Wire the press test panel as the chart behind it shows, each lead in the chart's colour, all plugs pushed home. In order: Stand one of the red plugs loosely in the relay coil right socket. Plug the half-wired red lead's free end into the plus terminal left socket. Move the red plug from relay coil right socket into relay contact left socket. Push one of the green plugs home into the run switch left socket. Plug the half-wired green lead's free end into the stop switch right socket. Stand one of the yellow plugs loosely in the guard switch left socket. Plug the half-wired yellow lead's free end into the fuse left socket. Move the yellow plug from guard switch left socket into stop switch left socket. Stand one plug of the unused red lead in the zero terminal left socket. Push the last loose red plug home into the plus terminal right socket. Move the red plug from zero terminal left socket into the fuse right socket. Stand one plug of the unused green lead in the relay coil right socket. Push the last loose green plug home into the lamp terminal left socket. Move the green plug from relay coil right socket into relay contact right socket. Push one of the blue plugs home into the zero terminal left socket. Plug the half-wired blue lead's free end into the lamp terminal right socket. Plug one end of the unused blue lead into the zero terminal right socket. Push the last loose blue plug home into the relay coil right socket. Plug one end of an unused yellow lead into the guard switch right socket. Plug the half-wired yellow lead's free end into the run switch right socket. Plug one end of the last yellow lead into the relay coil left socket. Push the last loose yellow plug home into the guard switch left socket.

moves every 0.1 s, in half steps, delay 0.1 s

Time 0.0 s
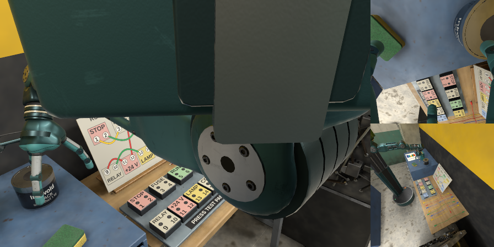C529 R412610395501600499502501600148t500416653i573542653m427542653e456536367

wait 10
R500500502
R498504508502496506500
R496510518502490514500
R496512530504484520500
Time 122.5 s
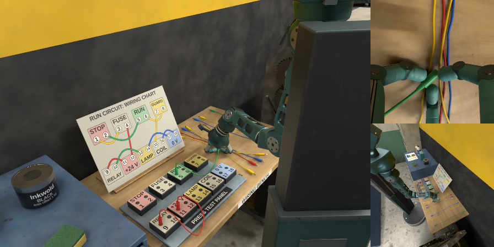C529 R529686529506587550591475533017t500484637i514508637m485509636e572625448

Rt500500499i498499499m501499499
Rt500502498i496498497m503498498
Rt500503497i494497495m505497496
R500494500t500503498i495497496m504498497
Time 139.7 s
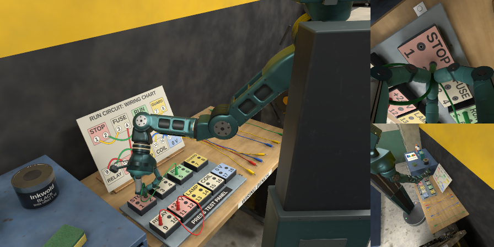C529 R456670445500600500520500598006t500489637i510506637m491505638e524606448

R500510500
R501514498t500521481i473485471m525485471
R501518498t500523479i471483467m527484467
R500522500t500525476i469482463m529483463
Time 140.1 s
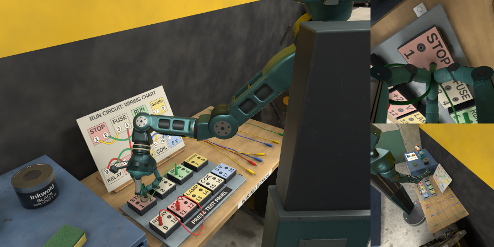C529 R456670445500600500520500598006t500489637i510506637m491505637e523605448

R503526500
R503524500i470482464
R501524498
R501526498
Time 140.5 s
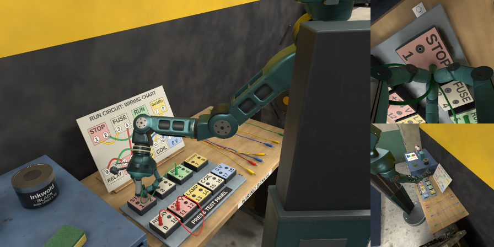C529 R456672445499600500520500598006t500489637i510506637m491505637e523605449

hold
hold
R501512498500500500500t500522480i472484469m527484469
R500502500t500509490i485491484m514492484
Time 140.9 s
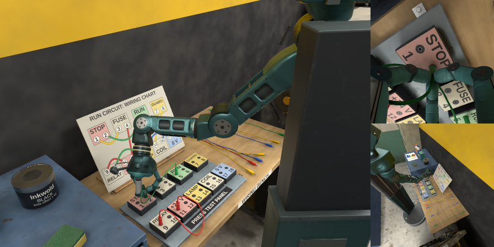C529 R456672445499600500520501598006t500489637i510506637m491505637e524606449

R500496500t500493497i504502496m495503496
R500488500t500486500i512507499m487507499
R500464500t500484502i514508501m485508501
R504446501500502500500t500498502i504502503m496503503
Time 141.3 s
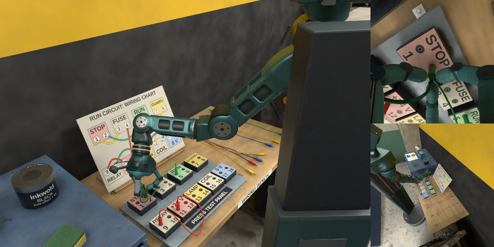C529 R456668445499600500520501598028t500477637i519511636m481511635e524606448

R509424502504516498500t500499500i503501501m497502501
R518410510508530496500t500495500i505503500m495503500
R546424525511542496500t500488503i511506504m489506504
R578448544512550495500t500487509i514508512m486508512
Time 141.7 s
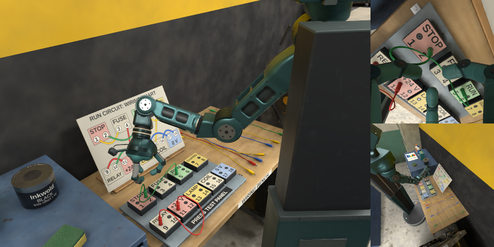C529 R461651448501600505539495592042t500471638i525514638m475515637e530610447

R598474555514554493500t500485514i515508515m486508515
R602494558515554491500
R602506558515554491500
R602508558516554493500m499501501
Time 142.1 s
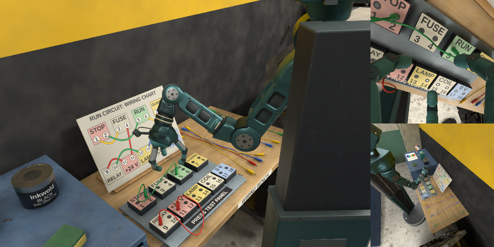C529 R483648461509599513572485568073t500456652i540523652m461523652e546619447

R602508558516554493500
R604508560515556494500t500498500
R603510561515556494500
R603508561515554491500
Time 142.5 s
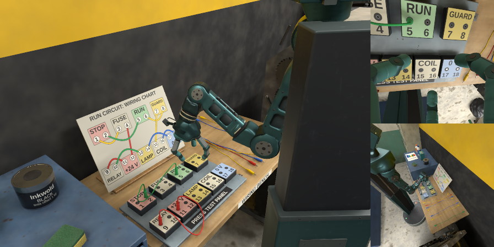C529 R505649474519597518592476531075t500455652i540523652m461523652e561624445

R603508561515554491500
R601510560516554493500
R601514560516554493500
R601518560516554493500
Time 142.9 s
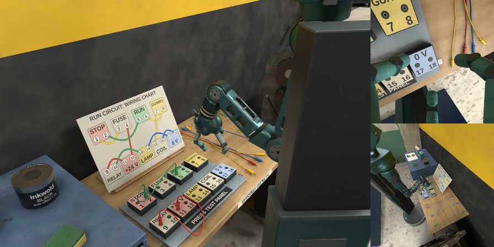C529 R527651487531594518595471489075t500454652i540523652m461523652e572626441

R601526560515554491500
R599536559515554491500
R595546558516552493500
R592552555516552493500
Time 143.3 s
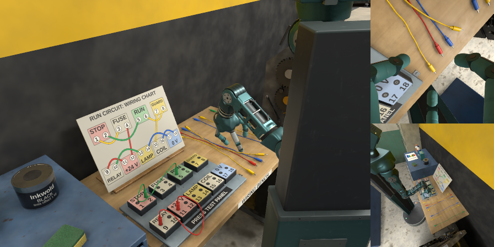C529 R549658500541590512580470449075t500454652i540523652m461523652e578626437

R590554554516552493500
R586554553515550491500
R571546543514542493500
R554534532511532496500
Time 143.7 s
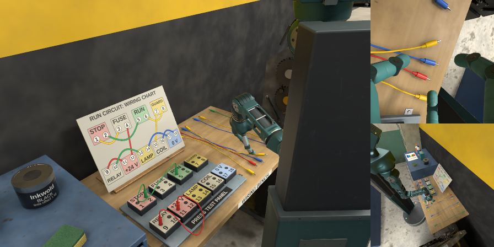C529 R567669510548587504554474420075t500454652i540523652m461523652e578626436

R530520520505516497500
R509508508503504497500
hold
hold
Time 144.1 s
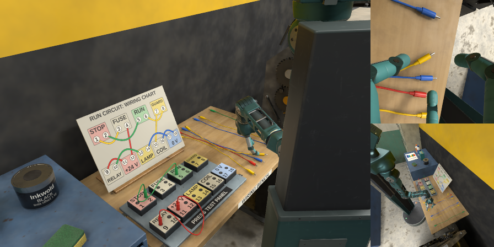C529 R571671513550587503548475416075t500454652i540523652m461523652e578626437

R518506512510508513500
R537514525521518525500
R542518527524522530500
R538524523524522530500
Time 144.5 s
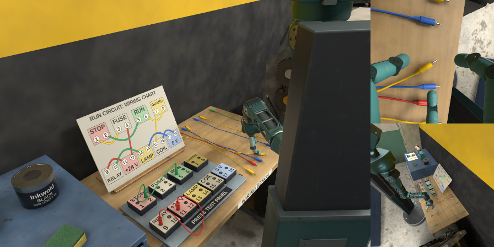C529 R575674516539592507542489410075t500454652i540523652m460523652e579626434

R524530515516514518500
R509532508506504505500
R503520513503500500500
R502506520
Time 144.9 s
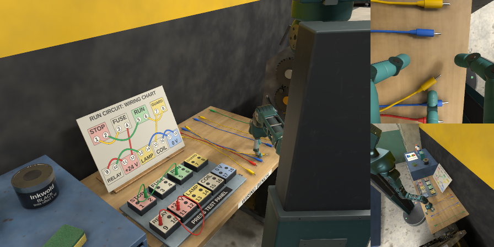C529 R580680520529595513535503406075t500454652i540523652m460523652e579626431

R502500525
R502500525
R504500524
R502498523t500502499i498499498m502499498
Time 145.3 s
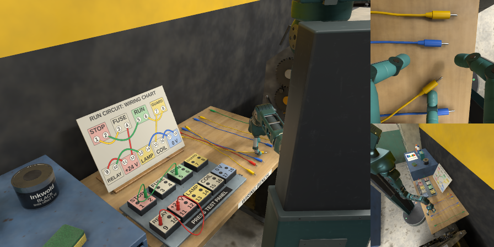C529 R580680525529595514535503406075t500454652i540523652m460523652e578626435

R498482512497498497500t500507493i493496491m507496491
R493468496494496492500t500511488i489494485m511493485
R477466481484490482500t500512486i490494487m510494487
R460472470476486472500t500511491i491495493m509495493
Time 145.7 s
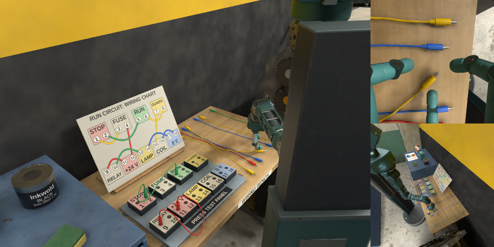C529 R578675525535593509539494408050t500466640i528516639m472516639e577626439

R457478470476486472500i491495498m509495498
R465486476481490479500i495497499m505497499
R479494488489494488500t500503500i495497500m505497500
Rt500505500i496498500m504498500
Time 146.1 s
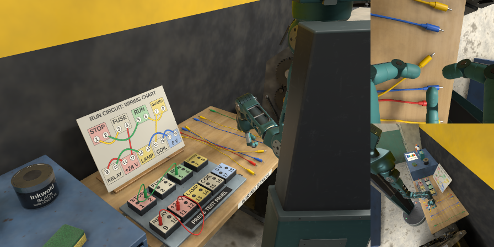C529 R571671520550587501543476413033t500473637i521512637m479512636e575626444

Rt500502500i499500500m500500499
Rt500507496i492495494m508495494
Rt500501500i499499500m501499500
Rt500502499i495497498m504498499
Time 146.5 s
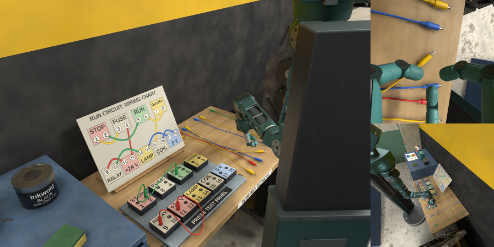C529 R571671520550587500544475413021t500479635i515509634m485509634e575626444

Rt500509495i488493492m511494493
Rt500502500i498499500m502499500
Rt500498503i506503504m495503504
hold
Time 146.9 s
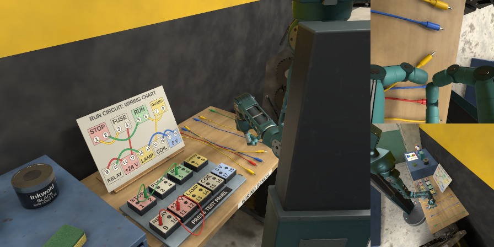C529 R571671520550587500544475413011t500483634i510506632m489506632e575626444

Rt500498502
hold
hold
R510514500500498500500
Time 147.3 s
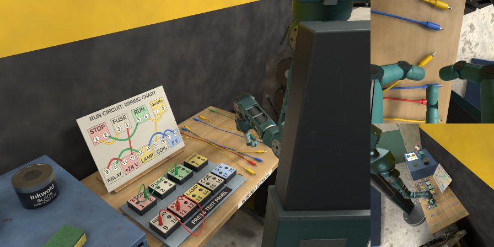C529 R571671520550587500544475413024t500480637i517510637m483510637e575626444

R520532504500496500500
R527546504498494499500
R525552505498494499500
R516548503500496500500
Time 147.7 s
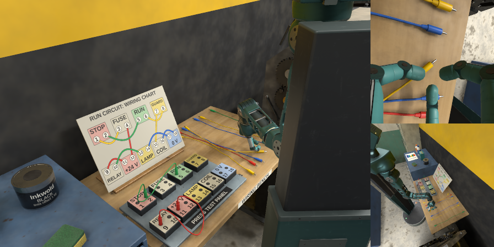C529 R576679521550586501546474415024t500480637i517510637m482510637e576626443

R504538501
R500524500
R500512500
hold
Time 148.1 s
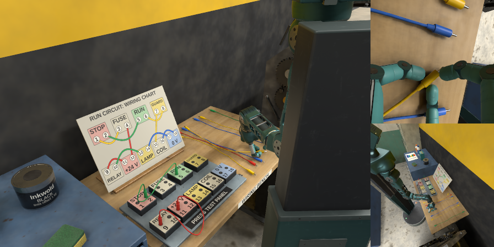C529 R577686521550587502547475416024t500480637i517510637m483510637e576626442

hold
Rt500505500i496498500m504498500
Ri495497500
R500502500t500505500m504497500
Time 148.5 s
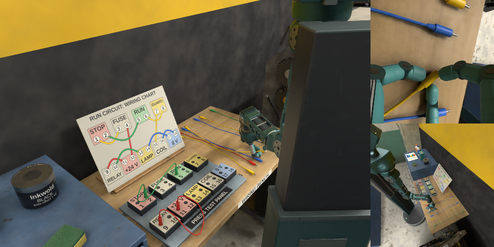C529 R577686521550587502547475416017t500484637i515509637m485509637e576626442

Rt500500499i498499499m501499499
Rt500502498i496498497m504498497
Rt500504497i494496496m507496496
R500498500t500504498m506497497
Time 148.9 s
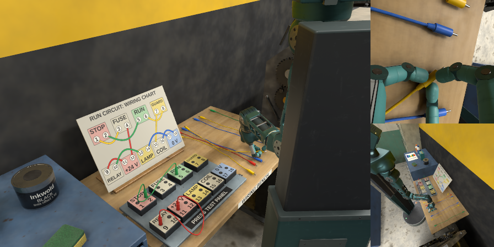C529 R577686521550587502547475416011t500485635i511506634m487507635e576626442

R500492500i498499499m505497497
R500484500t500502499i502501501m502499498
R500476500
R500470500
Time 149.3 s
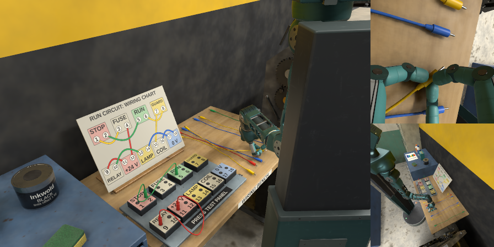C529 R577683521550587502547475416010t500485636i510506634m487507636e576626442

R500464500i500500501m503498499
R500468500
R502482501
hold
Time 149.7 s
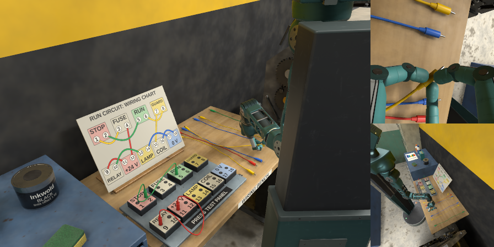C529 R577677521550587502547475416011t500485636i510506635m487507636e576626442

R500500500
hold
R503492500500498500500t500503499i499499499m504497497
R514468499503496503500
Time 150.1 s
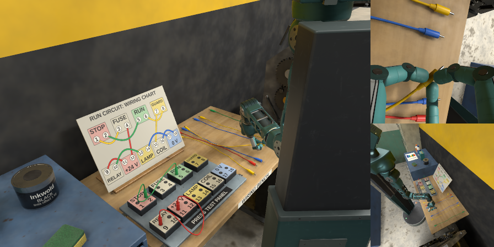C529 R577676521550587502548475416010t500485636i510506635m487507636e576626442

R527444496508490506500t500504498i498499499m505497496
R538424495514480511500
R544412494517474517500
R546404494519470518500t500505497
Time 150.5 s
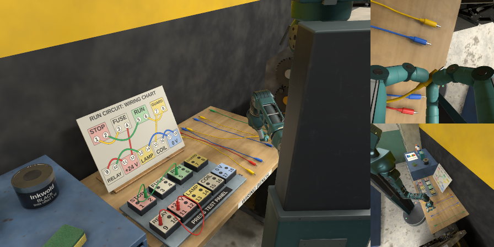C529 R584661521541590517560487421009t500485636i508505634m487507636e578626434

R548402495519470518500m506496495
R547402497519470518500i499499499
R548404498519468518500m507496495
R548404498519468518500
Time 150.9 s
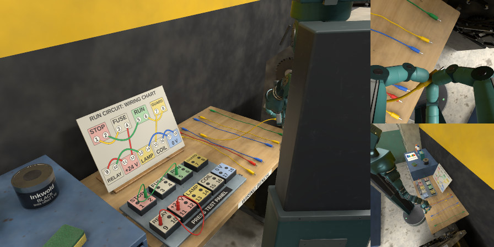C529 R594639520521590538578508438009t500486636i508504633m487507636e578626436

R545410498517472517500i500500501
R538424498514476514500i499500500m506496496
R518448491510478513500m505496496
R477482481502478510500t500504497i500500501m505497496
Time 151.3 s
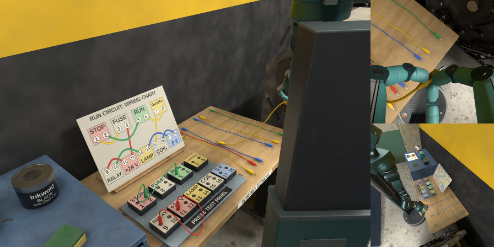C529 R601623519502586551586524456008t500486637i507504633m488507636e586625447

R437510469498476509500t500503498i502501502m504497497
R411524457495472512500i503502503m503498498
R401526450494468516500
R400526449493466518500i502501501
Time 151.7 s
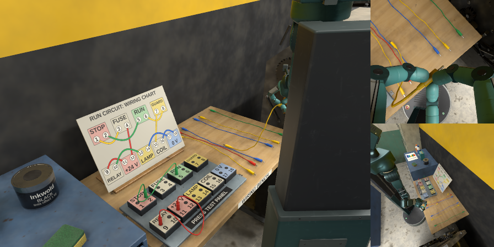C529 R583626510484587547591531474010t500486637i509505635m488507637e580626439

R400528451493464515500
R399528450492462509500i499499499
R397528449492458504500i497498498m505497496
R396526450491452495500t500504497
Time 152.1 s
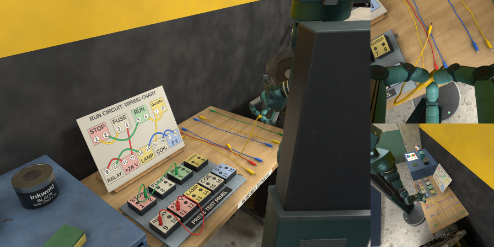C529 R563632500468587537593536495010t500486636i510506635m488507637e575626431

R394526452492450488500
R396526453491450485500
R397526452494452482500i500500501
R399524453498458477500i501500501
